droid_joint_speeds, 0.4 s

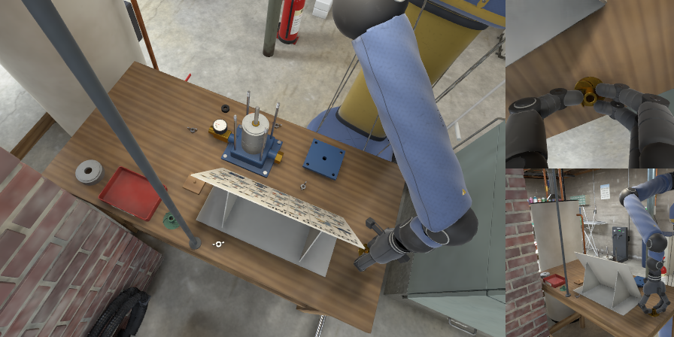R joints 81 -5 -120 64 -60 4 3, 792 176 11, 0 0 -100, -94 35 0, 17, tips 0 -22 158, 15 18 160, -15 18 160. Torso joints 880. Base. Camera 1124 -87 900, -38 -18 -91, -54 84 6

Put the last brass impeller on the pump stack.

[0.00, 0.00, 0.00, 0.00, 0.00, 0.00, 0.00, 0.95, 0.000, 0.000, -0.001, 0.000, -0.014, -0.002, 0.000, -0.016, 0.001, 0.000, 0.000, 0.000, 0.000]
